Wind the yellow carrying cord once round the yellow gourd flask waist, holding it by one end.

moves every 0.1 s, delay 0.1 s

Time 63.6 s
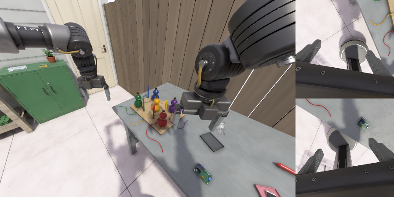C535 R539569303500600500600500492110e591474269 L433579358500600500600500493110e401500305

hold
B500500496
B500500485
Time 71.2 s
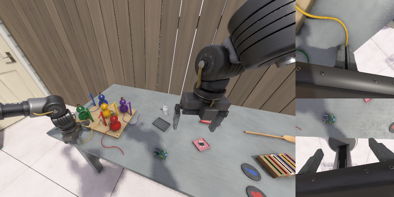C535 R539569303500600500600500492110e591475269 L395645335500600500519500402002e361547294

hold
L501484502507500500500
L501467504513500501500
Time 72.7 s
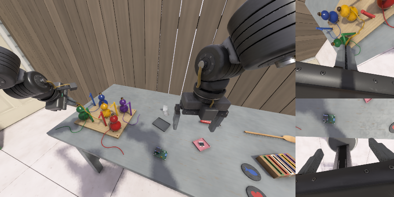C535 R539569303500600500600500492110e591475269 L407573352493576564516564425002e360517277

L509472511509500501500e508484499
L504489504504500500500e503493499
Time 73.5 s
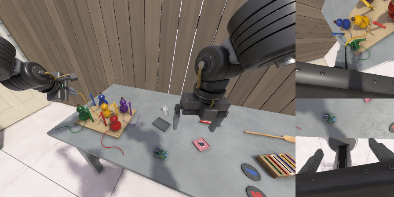C535 R539569303500600500600500492110e591475269 L409567355493571570516570431002e362513277

L484491515
L477488523
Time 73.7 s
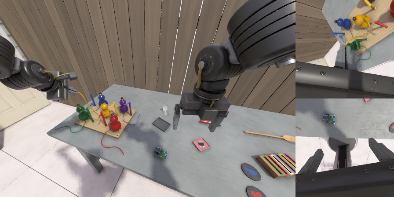C535 R539569303500600500600500492110e591475269 L407565357493571570516570431002e361514277

L473487529
L472487533501500501500
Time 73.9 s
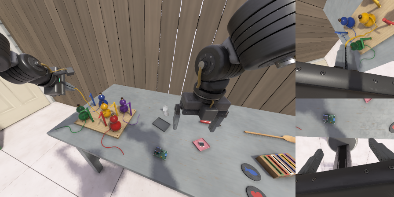C535 R539569303500600500600500492110e591475269 L402563363493571570516570430002e360515276

L473489535
L477493537e507498510
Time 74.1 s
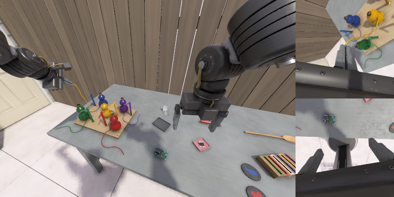C535 R539569303500600500600500492110e591475269 L394560372493571570515570431002e360517278

L481498539
L488503542
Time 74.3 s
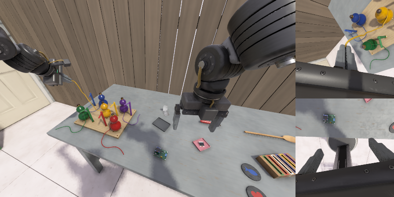C535 R539569303500600500600500492110e591474269 L391559378493571570516570431002e361517279

L495507544
L503508544
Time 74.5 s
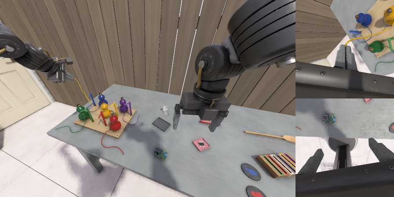C535 R539569303500600500600500492110e591475269 L389560389493571570515570431002e366517287

L510508543
L519508541
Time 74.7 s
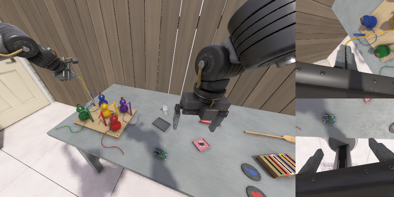C535 R539569303500600500600500492110e591474269 L390562398493571570516570431002e371517293

L525508537e534498534
L532509532e534498530
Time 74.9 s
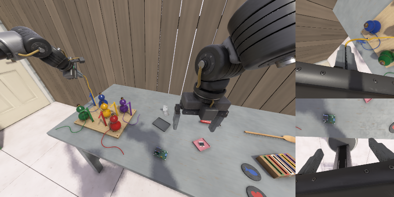C535 R539569303500600500600500492110e591474269 L393563405493571570515570431002e374517297

L537508527
L541508519
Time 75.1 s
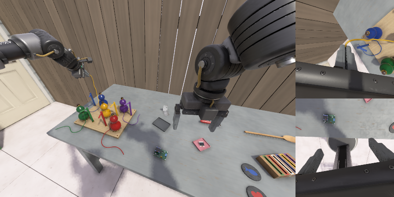C535 R539569303500600500600500492110e591475269 L400565411493571570515570431002e381516303

L543508512
L545507503
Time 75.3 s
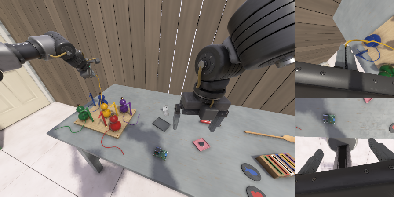C535 R539569303500600500600500492110e591474269 L409567415492570571515571431002e388517308

L545507494
L542506484e514492504
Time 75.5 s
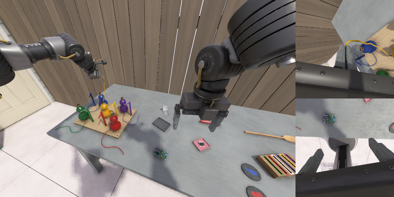C535 R539569303500600500600500492110e591474269 L421569414492570571516571431002e395517312

L537506477499500500500
L531505470
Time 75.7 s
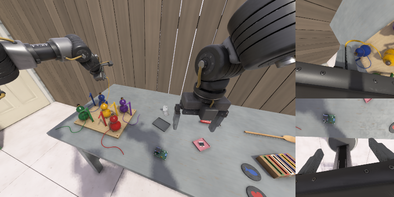C535 R539569303500600500600500492110e591475269 L427570411492570571515571431002e396516313

L526506464
L519508459
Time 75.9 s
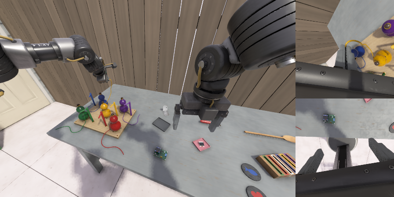C535 R539569303500600500600500492110e591475269 L433571404492570571516571431002e397514312

L512508458
L504509458496498496500e487494489
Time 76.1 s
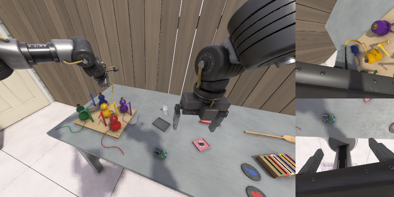C535 R539569303500600500600500492110e591475269 L437573394492570571515571431002e394513310

L498510459493497493500e482496486
L491511463490496490500e476502485
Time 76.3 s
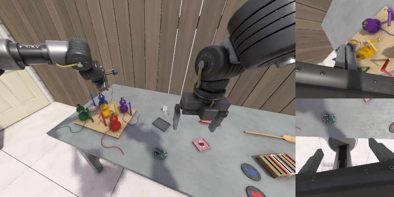C535 R539569303500600500600500492110e591475269 L437575385494574568521567429002e391511307

L485511465488495487500e470507483
L480511468487495486500e466510480
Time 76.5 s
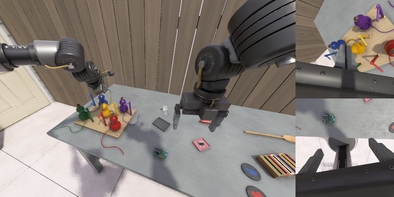C535 R539569303500600500600500492110e591475269 L435578377499579561529559425002e384513304

L475512470487495486500
L471513473487495486500
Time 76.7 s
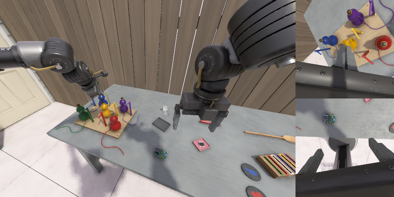C535 R539569303500600500600500492110e591475269 L431580373503583556535551422002e381514301

L467513477487495486500
L463515482487495486500
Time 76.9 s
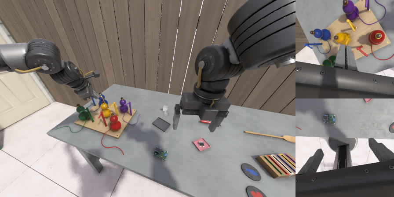C535 R539569303500600500600500492110e591475269 L425582367510587548543540419002e373518296

L462517486488495487500
L466523485492496491500
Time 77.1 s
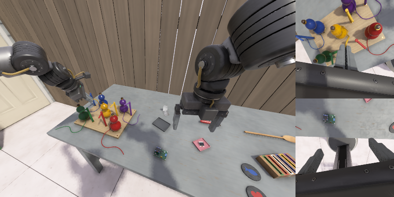C535 R539569303500600500600500492110e591475269 L417585364518590541549528417002e366523291

L471528482496498496500
L475531479498499499500e479522477
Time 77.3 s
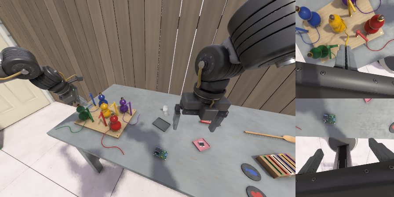C535 R539569303500600500600500492110e591475269 L410591360522590537553521418002e361528286

L478532478e482520477
L480535481e484521479
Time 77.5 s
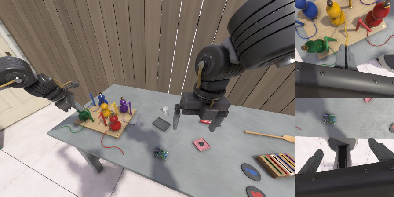C535 R539569303500600500600500492110e591475269 L405597356522591536553520418002e356533282

L482538485499500499500
L484541490
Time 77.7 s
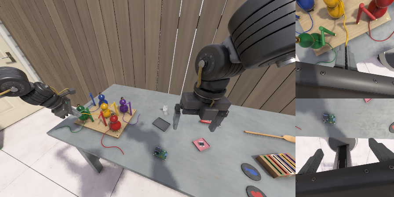C535 R539569303500600500600500492110e591475269 L401605352522591536553520418002e352537277

L486542493
L490540496
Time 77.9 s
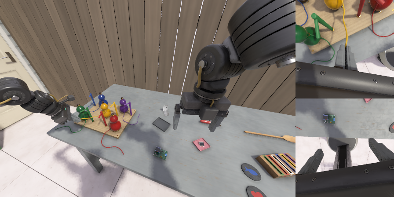C535 R539569303500600500600500492110e591475269 L397614350523591535553518417002e350542275

L493538499
L497537502
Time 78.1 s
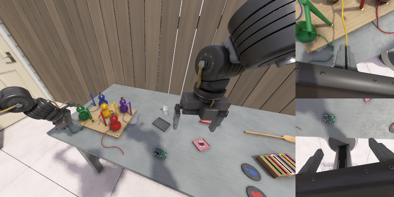C535 R539569303500600500600500492110e591475269 L395625350523591535553518417002e349547274

L499534505
L500528505
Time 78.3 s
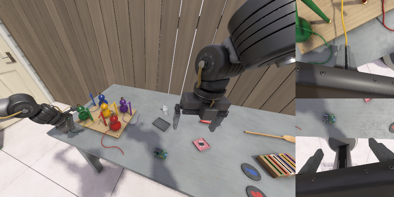C535 R539569303500600500600500492110e591475269 L395632351523591535553518417002e350550275

L501522504
L501512502
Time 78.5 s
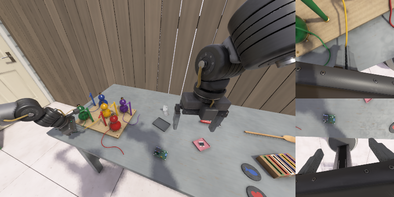C535 R539569303500600500600500492110e591475269 L395636351523591535553518417002e350551276

hold
hold
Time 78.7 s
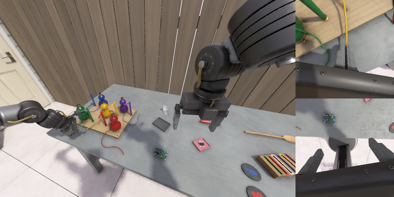C535 R539569303500600500600500492110e591475269 L395638352523591535553518417002e351552277

hold
L500500500
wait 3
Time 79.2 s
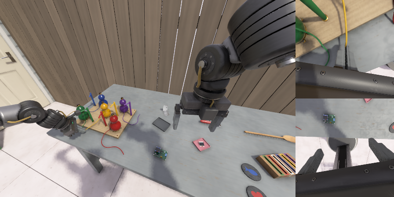C535 R539569303500600500600500492110e591475269 L395638352523591535553519417002e351552277

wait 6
L500500500501500500520
hold
hold
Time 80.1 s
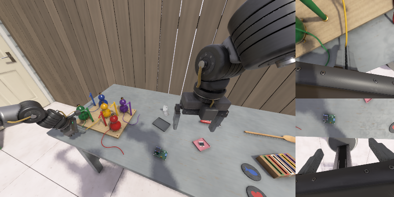C535 R539569303500600500600500492110e591475269 L395638352523591536553519418004e350552277

hold
L500498499500500500508
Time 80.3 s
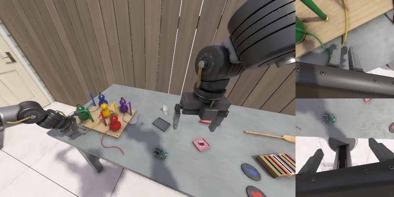C535 R539569303500600500600500492110e591475269 L395638352523591536553519418022e350552277

L498490496
L495479493500500500513
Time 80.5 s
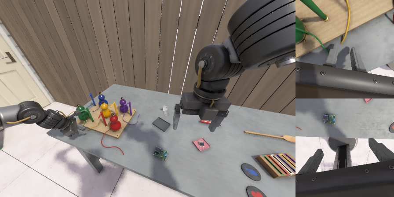C535 R539569303500600500600500492110e591475269 L395638351523591536553519418030e350552277

L493466490
L493457488499500501511
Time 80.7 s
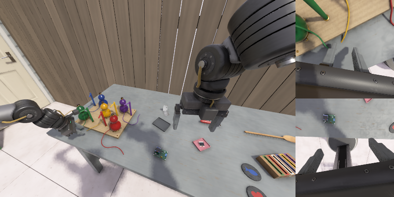C535 R539569303500600500600500492110e591475269 L394634350523590536553519418043e349551274

L494451490494500504500
L496449492489500507508
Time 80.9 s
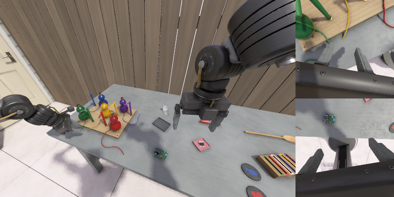C535 R539569303500600500600500492110e591475269 L392623347522591535553519417054e348548271

L498449496487500508500e516465525
L500454498488500507504e519459524
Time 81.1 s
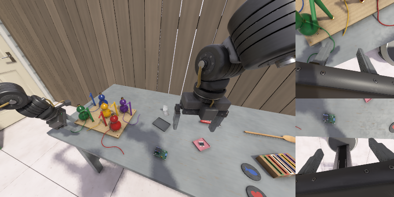C535 R539569303500600500600500492110e591475269 L391614346518594530552516416062e349545273

L499464498491500506500e518460517
L499474498494500504500e514470511
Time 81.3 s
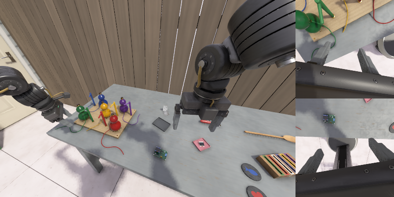C535 R539569303500600500600500492110e591474269 L391602345513597520552511415066e354533278

L499486499496500502500e509483507
hold
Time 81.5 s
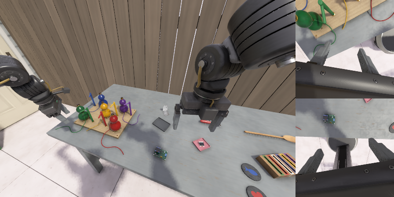C535 R539569303500600500600500492110e591475269 L391598345510598516551509415066e356529280

L500500500
hold
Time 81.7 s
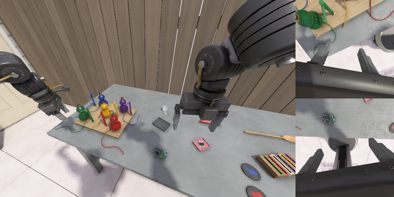C535 R539569303500600500600500492110e591475269 L391598345510598516551508415066e356528280

hold
hold
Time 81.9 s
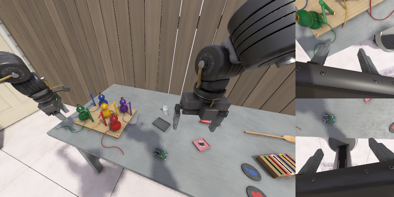C535 R539569303500600500600500492110e591475269 L391598345510598515551508415066e357528280

hold
hold
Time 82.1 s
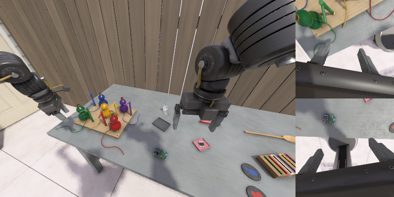C535 R539569303500600500600500492110e591475269 L391598345510598515551508415066e357528280

hold
hold
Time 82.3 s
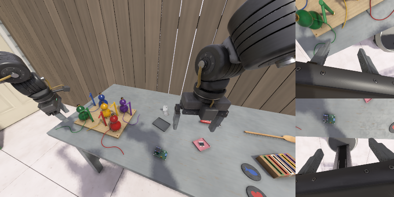C535 R539569303500600500600500492110e591475269 L391598345510598515551508415066e357528280

hold
hold
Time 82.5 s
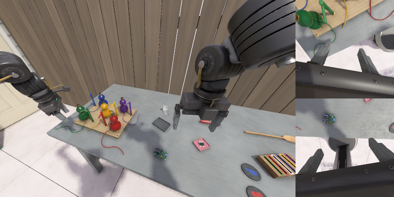C535 R539569303500600500600500492110e591475269 L391598345510598515551508415066e357528280

done
